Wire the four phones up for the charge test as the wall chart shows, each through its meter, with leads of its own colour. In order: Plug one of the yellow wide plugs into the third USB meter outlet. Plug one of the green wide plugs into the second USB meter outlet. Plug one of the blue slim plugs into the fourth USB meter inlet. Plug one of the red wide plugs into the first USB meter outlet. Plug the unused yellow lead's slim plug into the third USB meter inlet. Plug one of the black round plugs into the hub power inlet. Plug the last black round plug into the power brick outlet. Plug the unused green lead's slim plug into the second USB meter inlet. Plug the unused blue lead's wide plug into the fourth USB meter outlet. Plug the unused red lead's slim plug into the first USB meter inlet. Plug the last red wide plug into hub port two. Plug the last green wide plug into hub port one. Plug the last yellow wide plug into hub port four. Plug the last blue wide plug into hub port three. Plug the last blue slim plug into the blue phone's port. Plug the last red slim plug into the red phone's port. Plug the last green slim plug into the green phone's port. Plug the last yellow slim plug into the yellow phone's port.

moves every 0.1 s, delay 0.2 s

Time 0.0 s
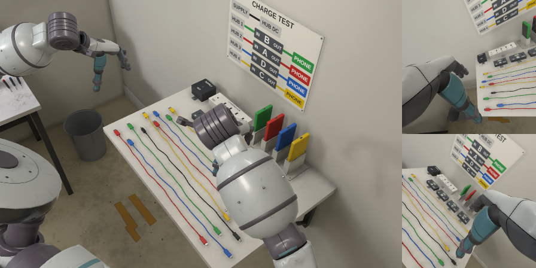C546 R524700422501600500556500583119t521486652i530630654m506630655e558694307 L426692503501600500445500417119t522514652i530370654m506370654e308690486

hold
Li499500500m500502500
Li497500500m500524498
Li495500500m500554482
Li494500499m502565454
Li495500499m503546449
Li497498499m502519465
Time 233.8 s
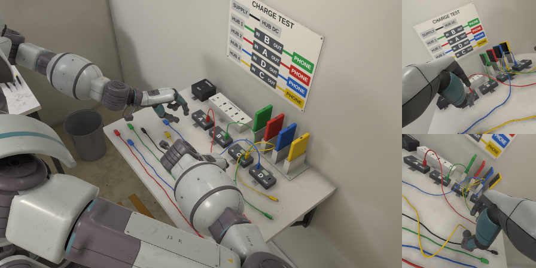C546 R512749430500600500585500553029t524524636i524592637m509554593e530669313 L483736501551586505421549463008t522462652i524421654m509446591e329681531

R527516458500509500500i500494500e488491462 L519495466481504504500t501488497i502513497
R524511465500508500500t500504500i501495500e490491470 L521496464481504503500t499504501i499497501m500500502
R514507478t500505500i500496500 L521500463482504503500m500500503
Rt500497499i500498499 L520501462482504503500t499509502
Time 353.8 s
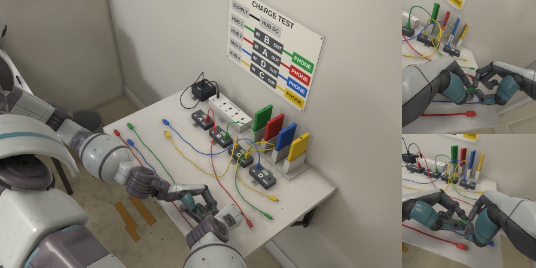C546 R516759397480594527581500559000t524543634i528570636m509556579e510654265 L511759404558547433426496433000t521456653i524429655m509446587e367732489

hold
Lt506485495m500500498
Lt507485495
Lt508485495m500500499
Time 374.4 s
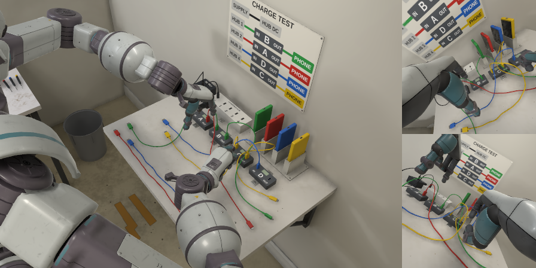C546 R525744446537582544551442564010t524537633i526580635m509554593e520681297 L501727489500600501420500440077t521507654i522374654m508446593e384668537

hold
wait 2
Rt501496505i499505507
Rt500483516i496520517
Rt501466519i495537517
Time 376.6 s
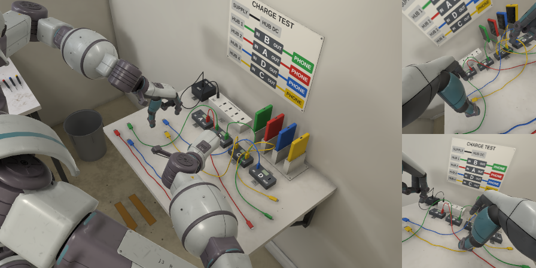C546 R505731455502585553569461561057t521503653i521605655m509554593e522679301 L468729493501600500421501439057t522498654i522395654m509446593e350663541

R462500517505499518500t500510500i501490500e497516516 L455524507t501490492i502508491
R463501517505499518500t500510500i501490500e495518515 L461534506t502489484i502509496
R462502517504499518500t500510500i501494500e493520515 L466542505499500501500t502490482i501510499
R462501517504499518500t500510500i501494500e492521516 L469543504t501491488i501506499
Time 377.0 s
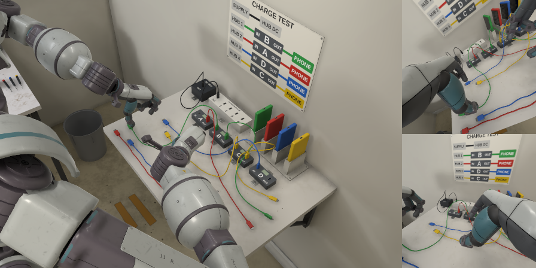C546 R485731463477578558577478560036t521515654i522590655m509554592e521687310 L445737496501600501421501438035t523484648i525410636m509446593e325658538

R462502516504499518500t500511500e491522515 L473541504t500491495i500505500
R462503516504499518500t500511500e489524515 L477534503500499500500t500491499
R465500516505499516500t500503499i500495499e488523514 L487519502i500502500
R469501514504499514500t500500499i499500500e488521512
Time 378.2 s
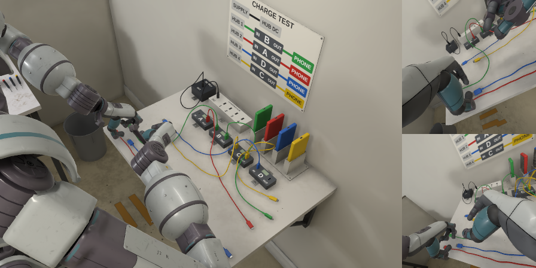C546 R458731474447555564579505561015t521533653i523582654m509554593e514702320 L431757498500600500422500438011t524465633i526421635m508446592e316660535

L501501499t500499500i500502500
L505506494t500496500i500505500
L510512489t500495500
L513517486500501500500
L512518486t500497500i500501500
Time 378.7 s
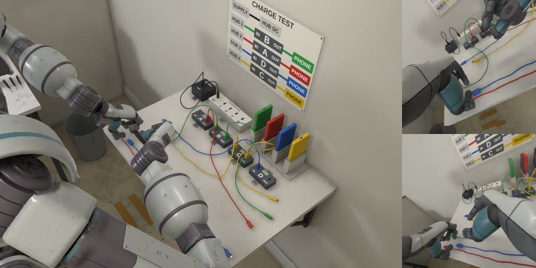C546 R458731474447555564579505561014t522534653i523582654m509554593e514702319 L432759497500600500422500438007t524462633i526423635m508446593e317661535

L508517490t500502500i500501500
L504515494t501499499i501504499m501500498
L501512498t500499500i500501500m501500500
L500509500t500498499i500502499
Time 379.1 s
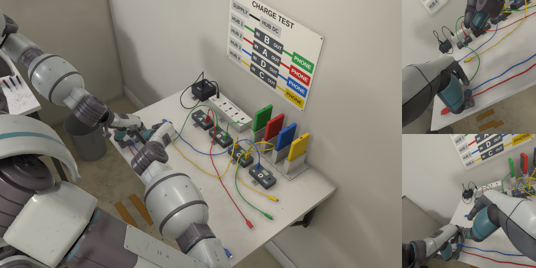C546 R458731474447555564579505561014t521534653i523582654m509554593e514702320 L436766492500600500421500438004t524460633i527426635m508446592e325670535

L500505501t500499501i500498501m500500501
L500502500
hold
hold
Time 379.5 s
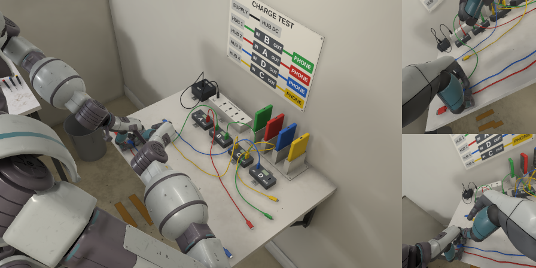C546 R458731474447555564579505561014t521534653i523582654m509554593e514702320 L436769492500600500421500438002t524458633i527426635m509446593e325671535

Lt500498500i500502500
Lt500495500i500505500
Li500505500
Lt500496500i501505500
Lt500496500i501505500
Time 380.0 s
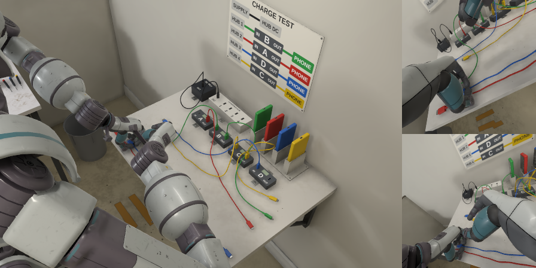C546 R458731474447555564579505561014t521534653i523582654m509554593e514702319 L436769492500600500421500439000t524455633i527429636m509446593e325671535

Li501505500
L500499501t500496500i500505499
L502495501t500499499i500502499
L504492500t500496498i500504498m500500499
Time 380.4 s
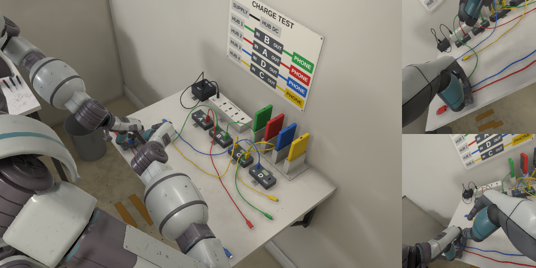C546 R458731474447555564579505561014t521534653i523582654m509554593e514702319 L436769492500600500421500438000t524452634i528434636m509446593e325671535

L513492500t501494496i502506496m500501496
L519497500i502507496e519504504
L517504500t501494497i501506496m500500496e518506503
L510509500m500500496
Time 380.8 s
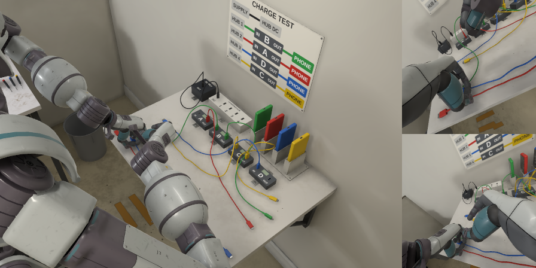C546 R458731474447555564579505561014t521534653i523582654m509554593e514702320 L440766492500600500421500438000t524452633i528434636m509446590e326671535

L503507501m500500496
hold
Lm500500496
hold
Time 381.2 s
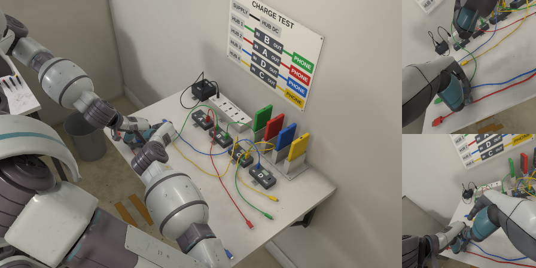C546 R458731474447555564579505561014t521534653i523582654m509554593e514702320 L443769492500600500421500438000t524451633i528434636m509446585e331673536

hold
Lt501499498i501501497m500500501
Lt500506500i499492499m500500507
Lt500512501i498487500m500499511
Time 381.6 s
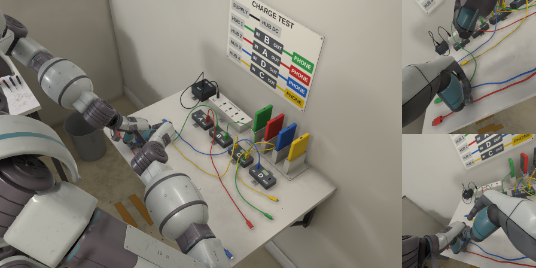C546 R458731474447555564579505561014t521534653i523582654m509554593e514702320 L443769492500600500421500438000t524451633i528434636m509446582e331673536

Lt500512501i498487501m500499508
Lt500507500i499493500m500499504
hold
hold
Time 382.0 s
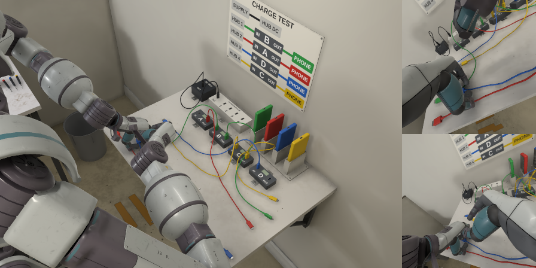C546 R458731474447555564579505561014t521534653i523582654m509554593e514702320 L443769492500600500421500438009t524463633i526421635m509446592e331673536

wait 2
L500499500
L500495500
L499490501
L495485506
L490484512
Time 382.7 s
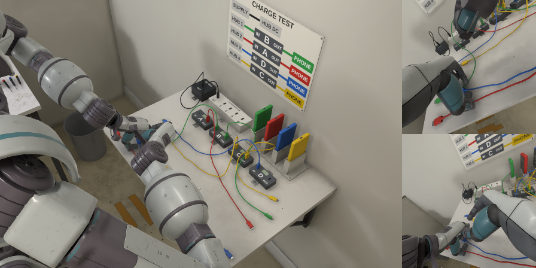C546 R458731474447555564579505561014t521534653i523582654m509554593e514702320 L443767492500600500421500438011t524464633i526420635m509446593e331672536

L487485516
L487488514
L491493509
L497497504
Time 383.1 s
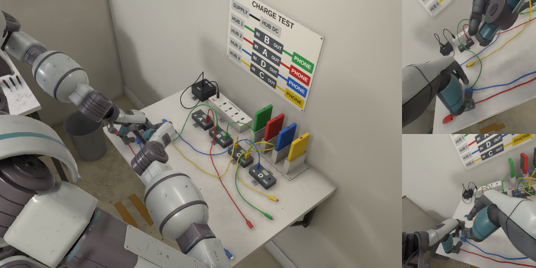C546 R458731474447555564579505561014t521534653i523582654m509554593e514702320 L439761497500600500421500438011t524464633i526420635m509446593e323666536

hold
hold
hold
hold
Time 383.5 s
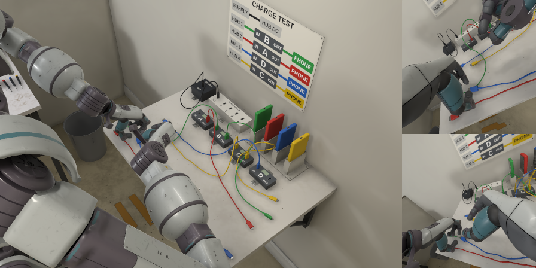C546 R458731474447555564579505561014t521534653i523582654m509554593e514702320 L438760498500600500421500438011t524464633i526420635m509446593e322664536

R494504499500506500500 L501503502500508500500
R488509497500512500500 L503506505500516500500
R482513495500516500500e464540501 L503508506500520500500
R482511496501517499500e461540504 L502508505500520500500
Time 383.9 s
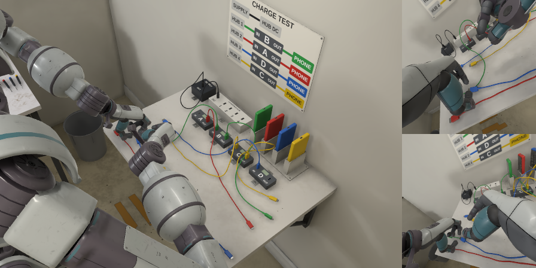C546 R457732474450555567582505557014t522534653i523582654m509554593e513704320 L438761499500600500417500444011t524464633i526420635m509446593e322664536

R483511497501517499500e460538506 L502511504500515500500
R485512497500516500500e462535507 L502515504500509500500
R490507498500510500500 L502514503
L500512501
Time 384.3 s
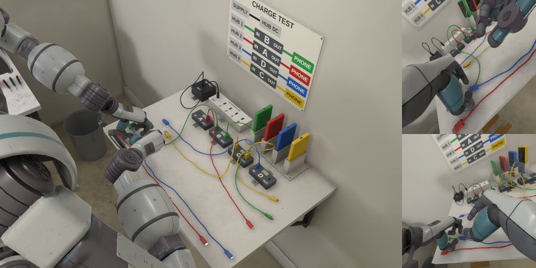C546 R450737473468555577594505535014t521534653i523582654m509554593e495722321 L439765501499600501406500466011t524464633i526420635m509446593e320661536

R499500500500501500500 L500507500
L500503499
hold
hold
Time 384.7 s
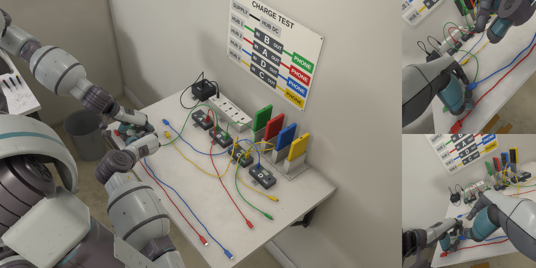C546 R449738473471555578595505531014t521534653i523582654m509554593e492725322 L439769502500600501406500467011t524464633i526420635m509446593e321662536

L500500500500501500500
hold
hold
hold
Lt500496500i500503500
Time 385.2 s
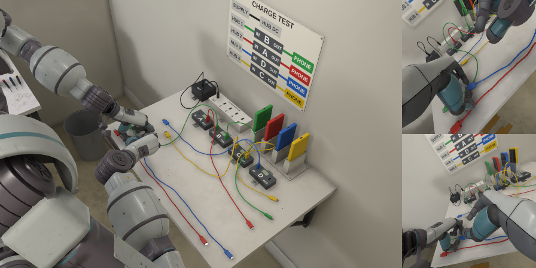C546 R449738473471555578595505531014t521534653i523582654m509554593e492725322 L439769502500600501405500468011t524464633i526420635m509446593e321662536

Lt500495500i500505500
hold
Lt500497500i500505500
Li500505500
Lt500503500i500501500
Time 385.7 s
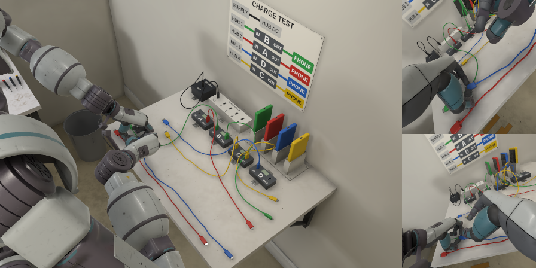C546 R449738473471555578595505531014t521534653i523582654m509554593e492725322 L439769502500600501405500468004t524459633i526424635m509446593e321662536

Lt501500499i501502499m500500499
Lt501495497i501504497m500501496
Lt501491496i501508496
Lt501494498i501506498m500500496
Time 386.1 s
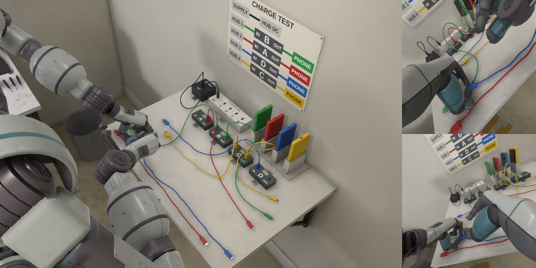C546 R449738473471555578595505531014t521534653i523582654m509554593e492725322 L439769502500600501405500468003t524460633i527427635m509446592e321662536

L500498500t500497499i500503499m500500496
L500494500t500496499i500503499m500500496
L500490500496500499500t501494498i501505499m500500496e496490501
L500488499491500497500t501493498m500500497e491485501
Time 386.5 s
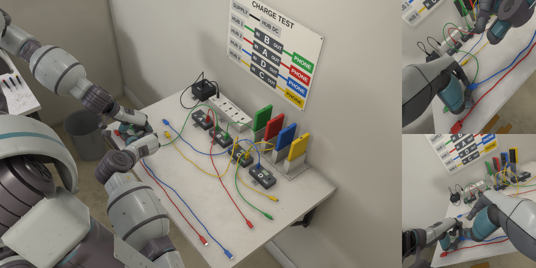C546 R449738473471555578595505531014t521534653i523582654m509554593e492725322 L439768501500600501405500468001t524459632i527429634m509446586e321662536

R498507506 L500487500486500495500t501492497i501506498m500499497
R493521518 L499489499484500495500t501491496i501507497m500499497
R490529526500501500500e484516522 L500488500484500495500
R489530527e484515523 L500489500484500495500t501490496m500499498
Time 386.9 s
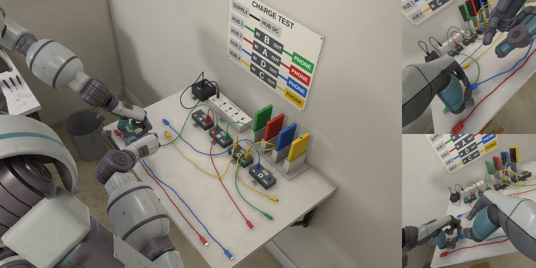C546 R449740474471555578595505531014t521534653i523582654m509554593e492725322 L440763500504599488405500468001t524458633i527429635m509445582e317657536

R492522519e488510516 L501491500487500495500
R496510509
R499502501
L500500499499500500500
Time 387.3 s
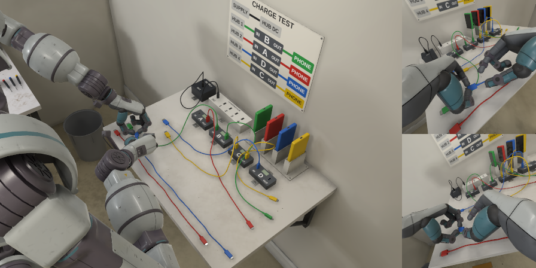C546 R445751484472555578595505531014t521534653i523582654m509554593e486731330 L440759500511595469405500468001t524458634i527430635m509444580e313653536

hold
hold
hold
hold
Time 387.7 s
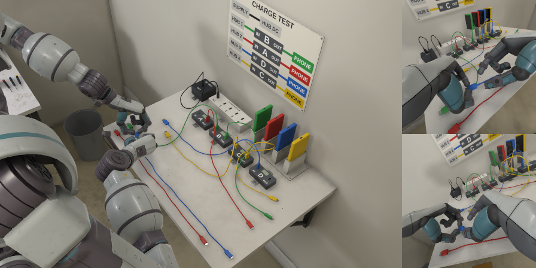C546 R445751483472555578595505531014t521534653i523582654m509554593e485731331 L440759499511594468405500468001t524458634i527430635m509444579e313652536

hold
R496505506497503500500
R492510512494506500500
R490512516495506500500
R493510514e490507518
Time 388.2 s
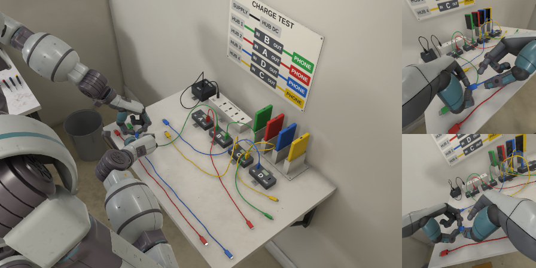C546 R444752485474557578596506528014t521534653i523582654m509554593e482733335 L440759499511594468405500468001t524458634i527430635m509444579e313652536

R496509510
R498506507 L501499499
hold
Rm499500501
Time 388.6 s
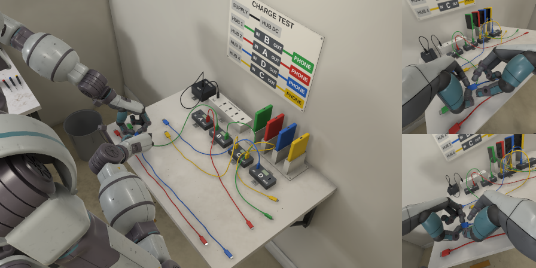C546 R442756490477560577597506524014t521534653i523582654m509554592e479736340 L440759500511594468405500468001t524458634i527429635m509444579e313652536

hold
R500500501
R500500501
hold
